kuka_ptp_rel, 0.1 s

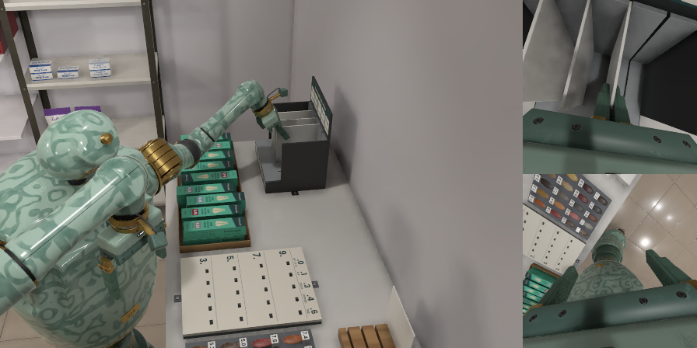R joints 139 30 -85 106 -94 129 -144, 333 -101 407, 0 0 -100, 0 -100 0, 110. L joints 150 135 -87 82 92 -108 12, 113 807 143, 44 38 -81, 65 -76 0, 4. Torso joints 332. Base. Camera 891 -559 1140, -43 68 -60, 84 55 1

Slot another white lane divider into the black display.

R: PTP_REL {A1 0.01, A2 -0.08, A3 0.02, A4 -0.02, A5 0.01, A6 0.00, A7 0.06}
L: PTP_REL {A1 0.04, A2 0.02, A3 -0.12, A4 -0.01, A5 -0.06, A6 0.12, A7 -0.03}
L: GRIP(0.0)
